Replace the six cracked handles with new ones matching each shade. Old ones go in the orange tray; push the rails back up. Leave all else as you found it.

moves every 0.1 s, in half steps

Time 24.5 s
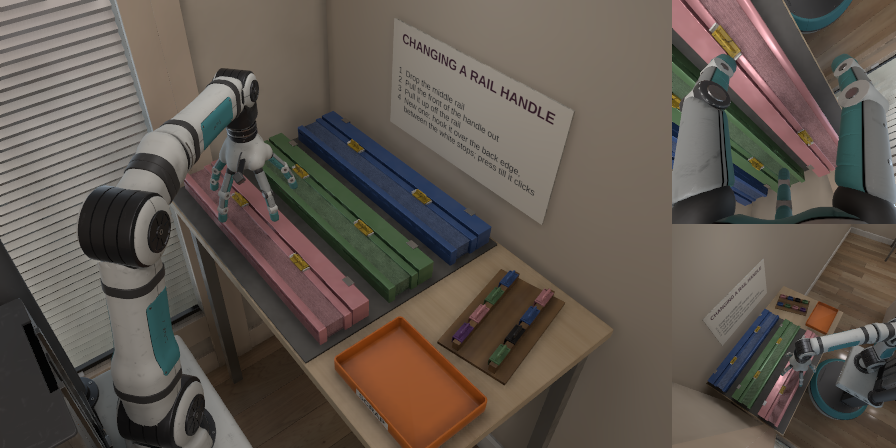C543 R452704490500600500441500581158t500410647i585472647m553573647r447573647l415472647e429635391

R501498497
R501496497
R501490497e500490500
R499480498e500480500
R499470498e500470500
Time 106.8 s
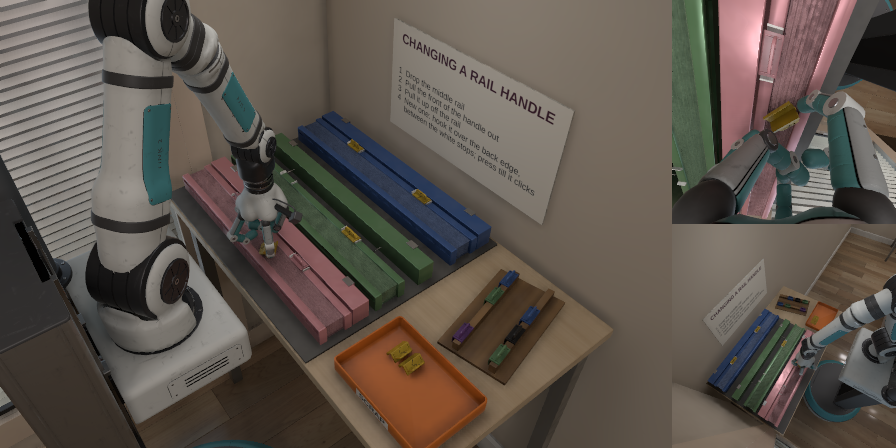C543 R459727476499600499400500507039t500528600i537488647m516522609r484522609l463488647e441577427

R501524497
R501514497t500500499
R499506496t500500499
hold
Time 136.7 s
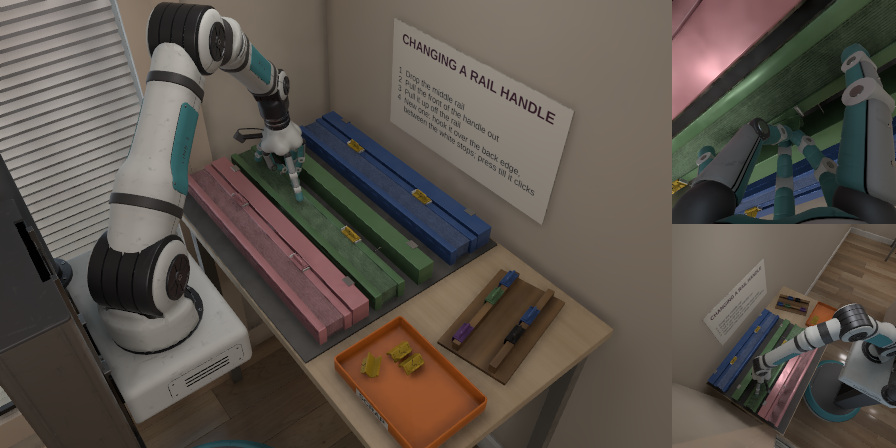C543 R467729539508599507580490559005t500503639i594469643m504514649r493512652l399467639e443601458

R495540492t500501501i498501501m494483491r512482489
R495548489t500501500i497501501m494483490r512481488l501500501
R494548487
Rt500504497i497501501l502501501
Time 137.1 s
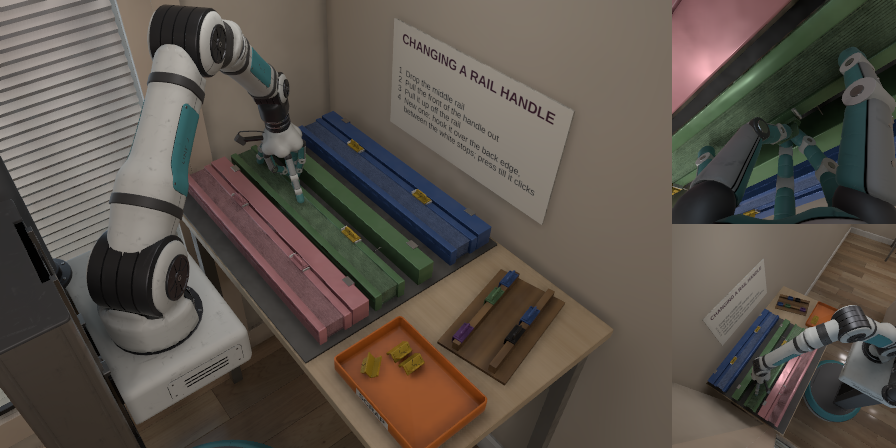C543 R467731540509599508580488559005t500501641i591470644m505515649r494513652l399467639e444603460

Ri498501501
Rt500503499l502501501
R492532484l504501502
R492516484i499500501l505502503
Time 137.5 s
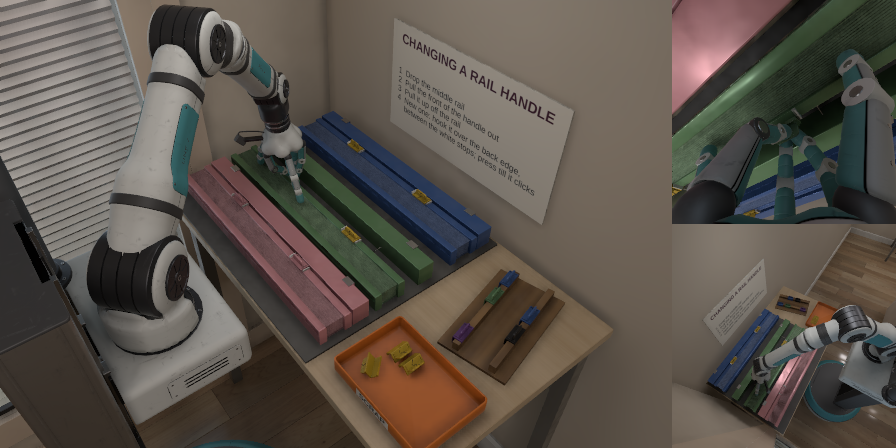C543 R467731540509599508580488559005t500501641i590471645m505515649r494513652l403468641e444603460

R495500484
R496490486l505501502
R497484488t500504497m492483491
R507484496t500506496m491486492l503501501
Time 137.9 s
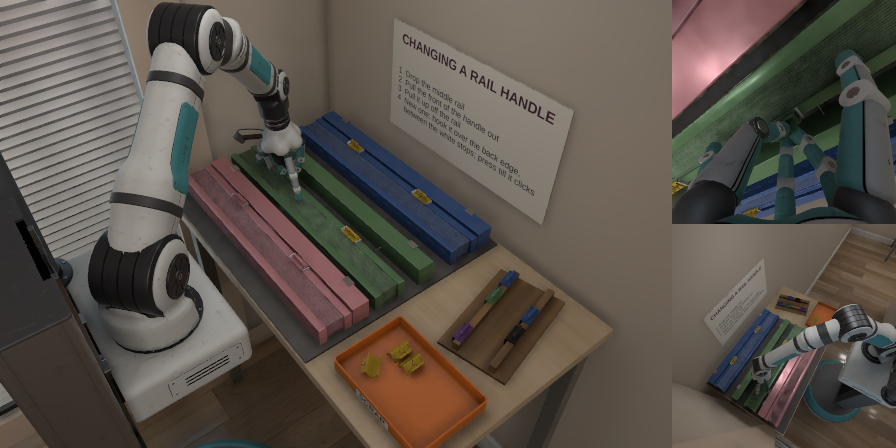C543 R467729539507600506580490559004t500498643i589471645m506512648r494513652l409470644e443601458

R514484503m492487492r509479488l503501501
R511472505m492488492
R504456502r511482489
R503450501t500510494m492490493r511485490
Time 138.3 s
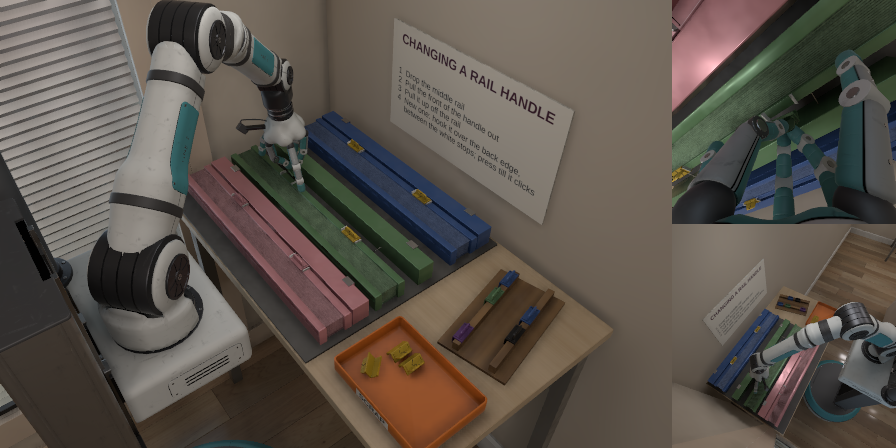C543 R469722540507600505580491559002t500496645i589471645m505511648r494509650l411471645e444600457

R499468496
hold
R499496498t500511492m493491494r510486491
hold
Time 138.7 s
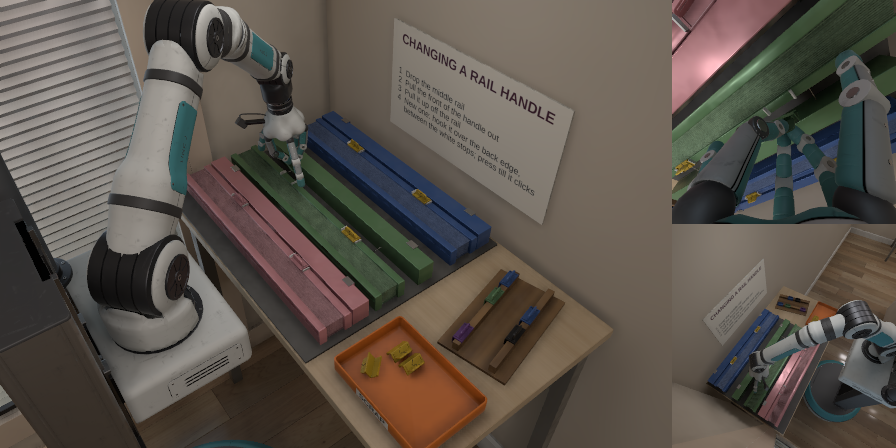C543 R469720540507600505580491559002t500496644i589471645m505511648r494509650l411471645e444598456

hold
Rt500511492r509485491
hold
hold
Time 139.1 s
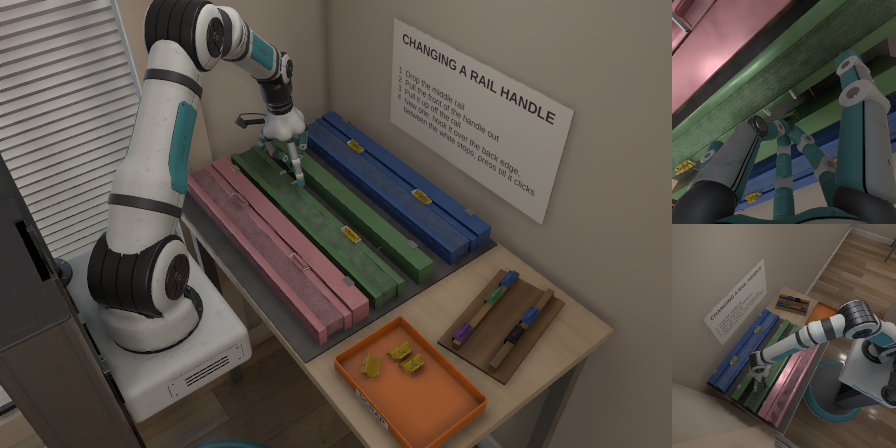C543 R469720540507600505580491559002t500496644i589471645m505511648r494509651l411471645e444598456

R499498496t500512492m493492494r508485491
hold
hold
hold
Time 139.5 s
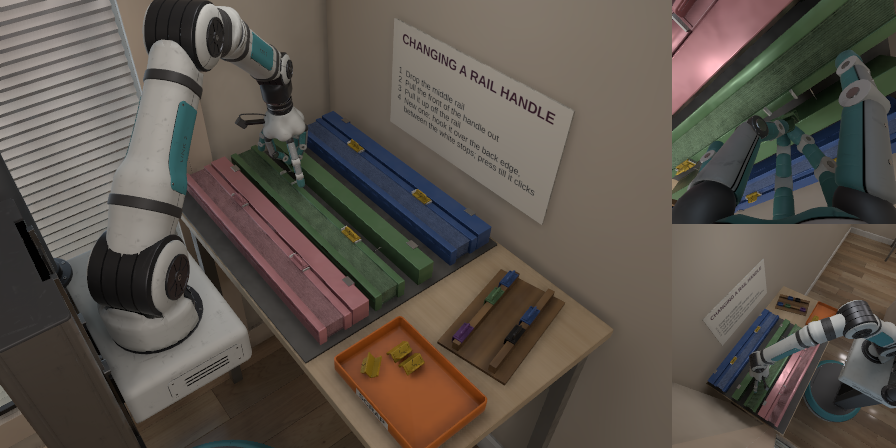C543 R469720540507600505580491559002t500496644i589471645m505511648r493508651l411471645e444598456

R499514498
R499532498t500513491m493493495r507485491
R498538497
R498530497
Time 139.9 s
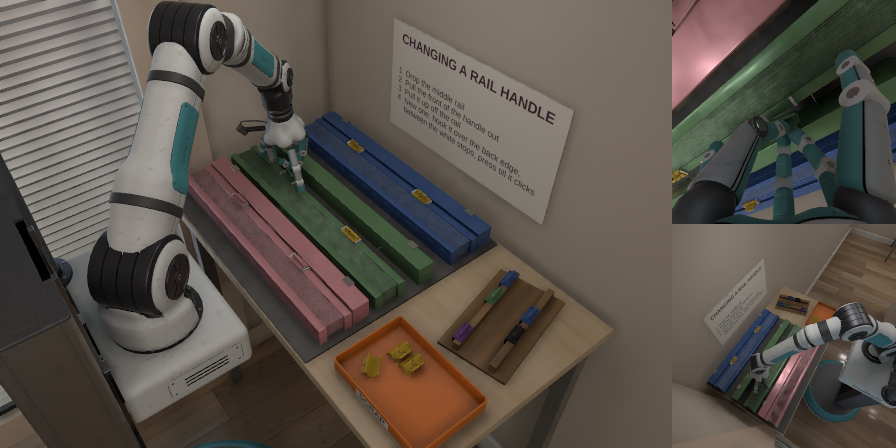C543 R468725541507600506580491559002t500497643i589471645m505512648r493509651l411471645e444601458

R493524490
R491522482
R486520478t500506497m493484491r512484489
R484522475
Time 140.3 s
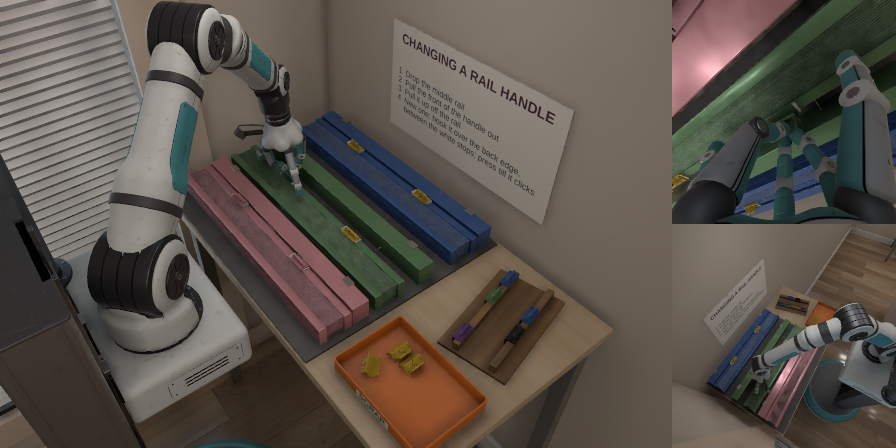C543 R467728539508600506580491559002t500498643i589471645m506512648r494511651l411471645e443601458

R487518484
R493510490
R497518492t500508494m491487491r509483490
R501528494t500510493m492487491r508485491
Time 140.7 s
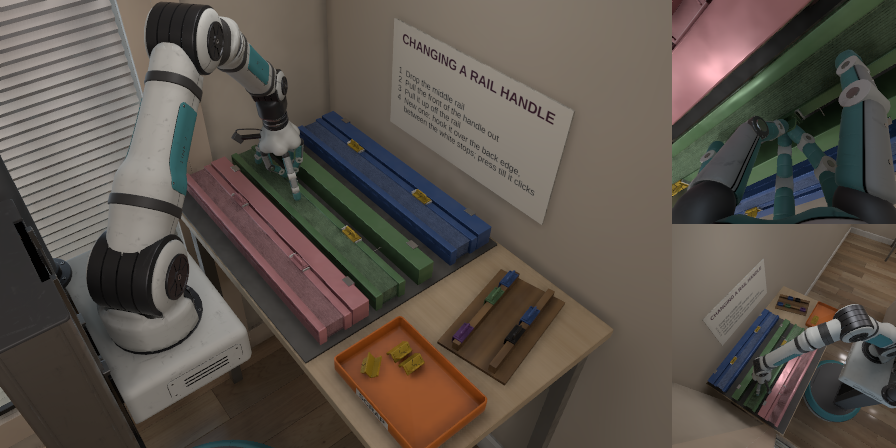C543 R466729539508600506580490559002t500496645i589471645m506510648r495509650l411471645e443601458

R500538493t500509494r510484490
R499544491
R499544491
hold
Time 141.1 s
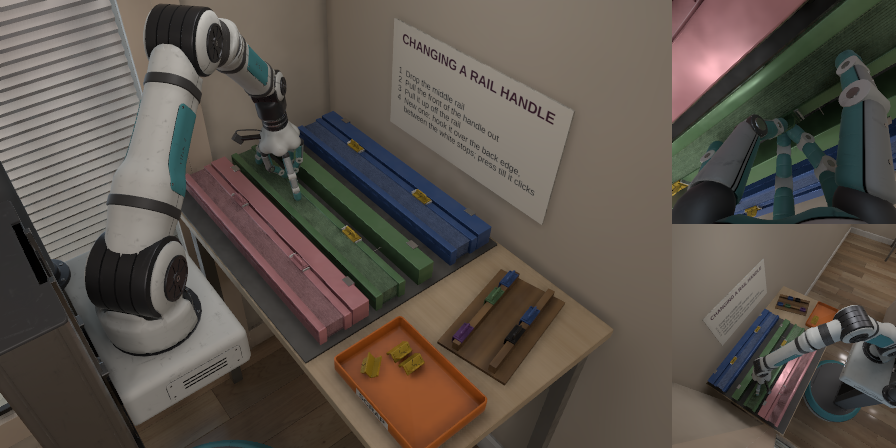C543 R466729539509599507580488559001t500494645i589471645m506508647r494508650l411471645e443602459

hold
R498524494
R499506496
R501498497
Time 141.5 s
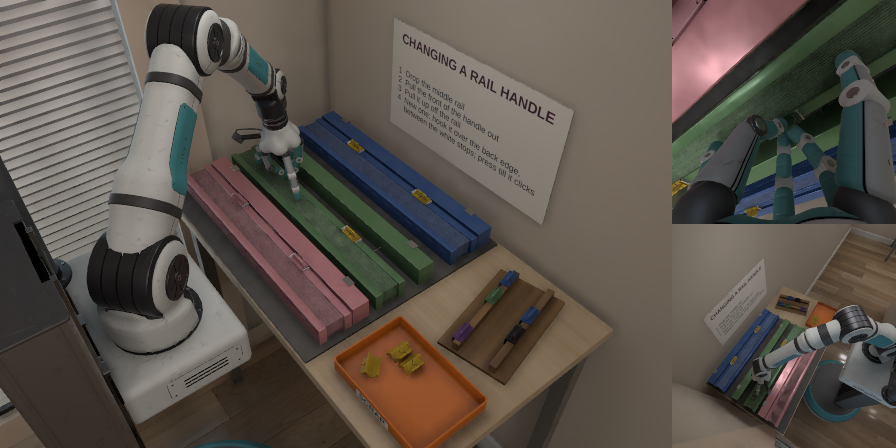C543 R466729539508600505580490559001t500494645i589471645m506509647r494508650l411471645e443602459

R499492496
hold
hold
Rt500509495m494491494r508489493
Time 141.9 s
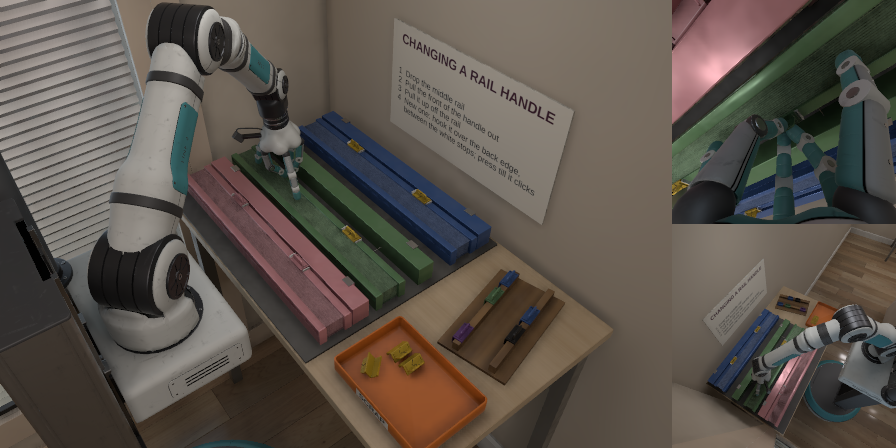C543 R466729539507600505580491559002t500494645i589471645m506509647r494508650l411471645e443602459

Rt500503498m498497498r503496498
Rt500499500m500501500r500500499
Rr499501499
Rt500499499m500500499r499501498
R501496497m500500499
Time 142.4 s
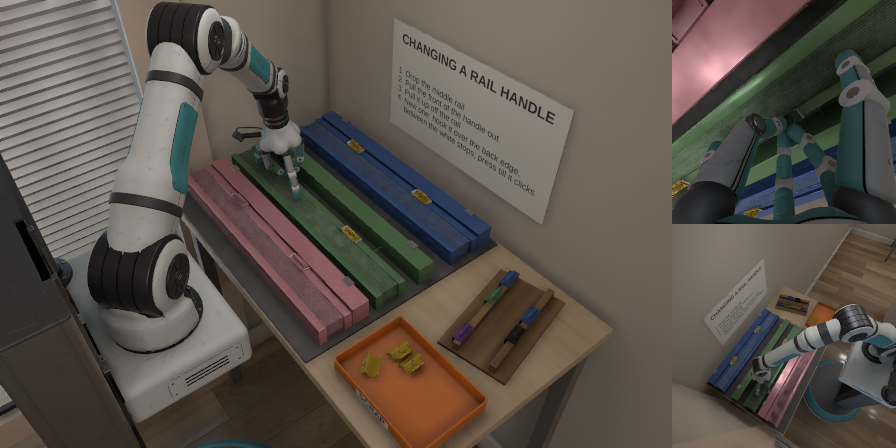C543 R466728539507600505580491559006t500492646i589471645m507510648r493510650l411471645e443601458

Rt500497500i502500499m501502500r498502499l498500499
Rt500494501i509497495m502503500r497504499l491497496
Ri513496492m501502499r498503498l487496493
Ri517494488r499501498l484495490
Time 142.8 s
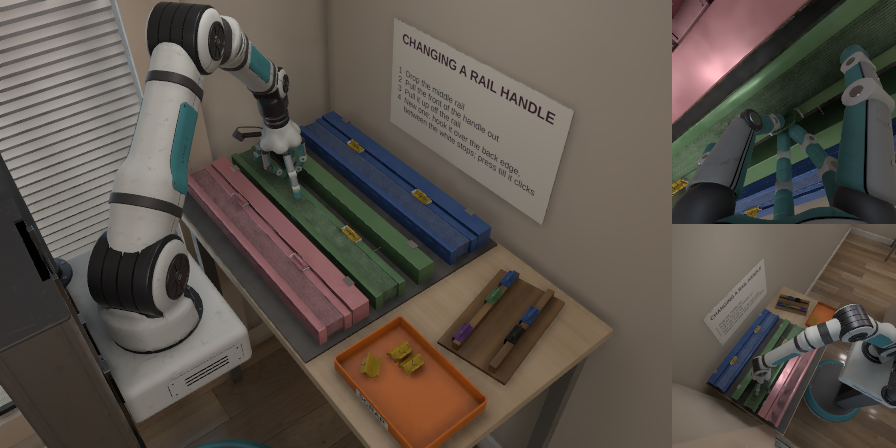C543 R466728539507600505580491559013t500487646i596469642m508512647r491512648l403469641e443601458

Ri514495490r500500499l487496491
Ri511496492l489496492
Rm500499500l493498494
Ri503499497
Rr501499500l497499497
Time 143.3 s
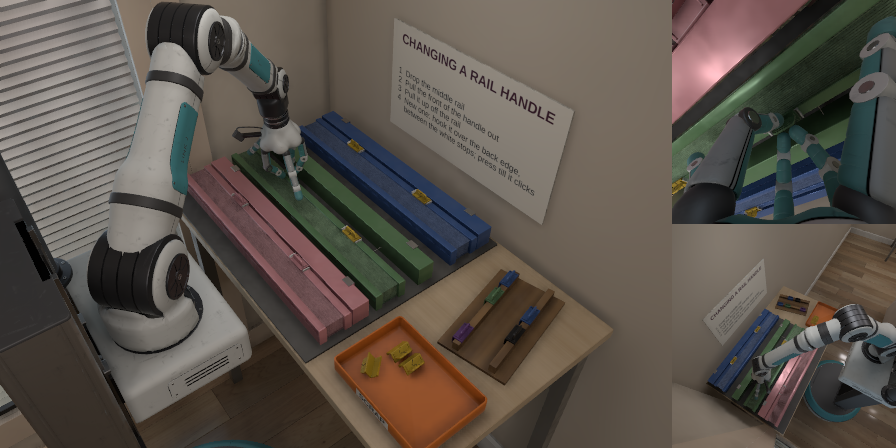C543 R466728539507600505580491559014t500485646i611464630m509512646r491512647l389464631e443601458

R499496496t500498500m501502500r499501500
R499478496t500494500m504505500r497504499
R503458493t500491500m506508500r495507499
R517454475r495507500
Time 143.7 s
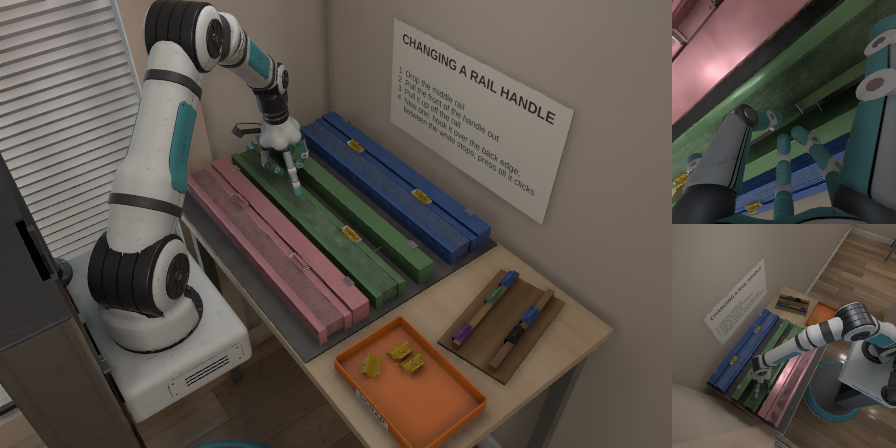C543 R466724539507600505580491559022t500480646i612463629m511515646r489515646l388464630e443599456

R534462449
R549472429
R557480419
R559486416
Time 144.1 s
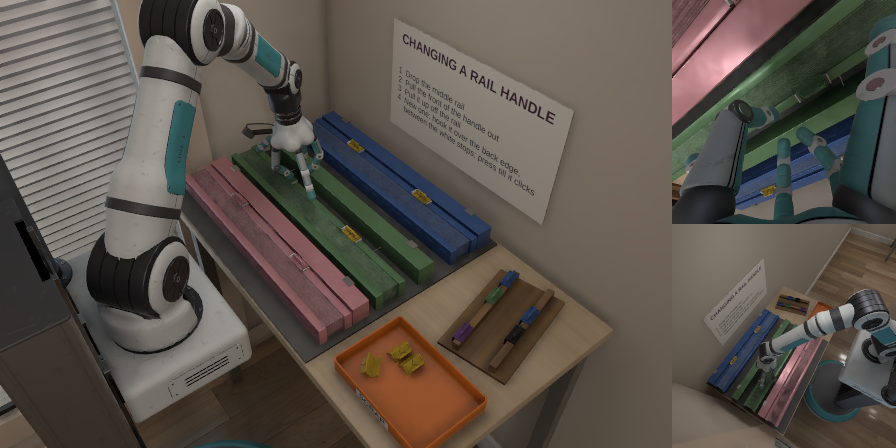C543 R476718526507600506580491559032t500476646i612463629m514520646r485520646l388464630e446591447

R558490414
R560492413
R560496413
R560500413
